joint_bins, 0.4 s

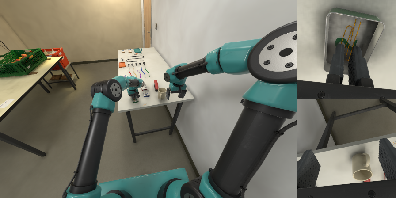R joints -9 19 116 -25 52 26, 527 -270 216, 0 0 -100, 0 100 0, 94. L joints -18 66 65 -22 57 47, 768 27 17, 0 0 -100, -25 97 0, 12. Camera 51 -12 685, 71 -10 -70, -15 -99 0

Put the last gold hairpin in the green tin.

128 128 128 128 128 128 255 127 124 127 129 133 126 32
